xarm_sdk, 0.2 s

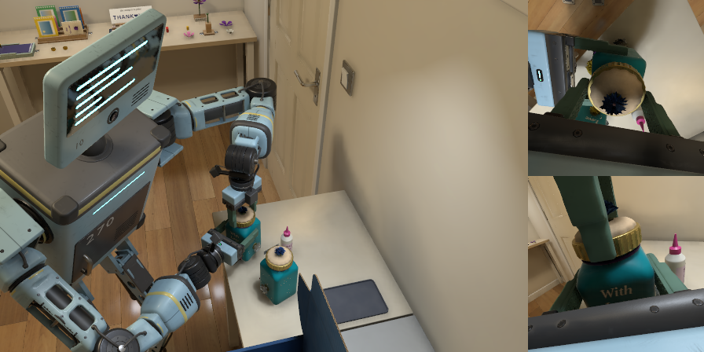R 330 255 115, 9 100 -1, 100 -9 1, 80. L 333 256 166, 0 1 -100, 18 98 1, 73. Base. Camera 865 -534 1139, -38 65 -65, 86 51 1
right.set_servo_cartesian([330.5, 254.9, 115.3, 131.0, -89.4, 133.7])
right.set_gripper_position(617)
left.set_servo_cartesian([332.9, 256.0, 165.7, 179.6, -0.1, 169.6])
left.set_gripper_position(564)
base.move(0.0, 0.0, 0.0)

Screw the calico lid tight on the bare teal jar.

right.set_servo_cartesian([329.9, 253.4, 116.3, 35.5, -89.8, 229.6])
right.set_gripper_position(539)
left.set_servo_cartesian([331.6, 256.2, 166.7, 179.8, -0.8, 148.6])
left.set_gripper_position(536)
base.move(0.0, -0.1, 0.0)
